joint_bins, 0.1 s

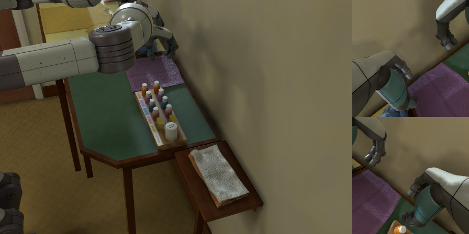R joints 116 5 -109 80 59 -60 81, 808 210 190, 1 0 -100, 99 15 1, 50, tips 21 23 153, 30 93 155, 6 93 155. L joints 71 56 -45 94 56 -64 21, 810 390 188, 2 0 -100, -99 13 -2, 49, tips 21 -23 153, 30 -93 154, 6 -94 154. Torso joints 489. Base. Camera 379 -1128 1134, 26 68 -68, 94 -33 3

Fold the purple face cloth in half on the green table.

122 123 126 120 125 132 127 107 128 128 128 128 128 128 128 128 128 125 126 126 121 129 133 123 107 128 128 128 128 128 128 128 128 128 129 128 128 128
